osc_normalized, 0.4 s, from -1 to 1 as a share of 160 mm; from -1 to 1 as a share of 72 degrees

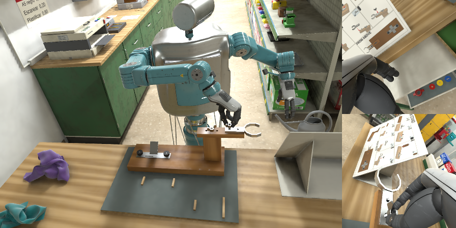R 562 83 221, 0 0 -100, 63 78 0, 4, tips 15 33 124, 16 59 125, 6 45 63. L 330 388 82, -13 0 -99, -99 0 13, 96, tips 15 12 123, 21 -106 124, 4 -106 125. Base. Camera 1286 -91 812, -81 -4 -58, 5 99 -13

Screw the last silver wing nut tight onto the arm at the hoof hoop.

[0.001, -0.001, -0.034, 0.000, 0.000, 0.000, 1.00, 0.000, 0.000, 0.000, 0.000, 0.000, 0.000, 0.000, 0.000, 0.000, 0.000, 0.000, 0.000, 0.000, 0.000, 0.000, -1.00, 0.000, 0.000, 0.000, 0.000, 0.000, 0.000, 0.000, 0.000, 0.000, 0.000, 0.000, 0.000]
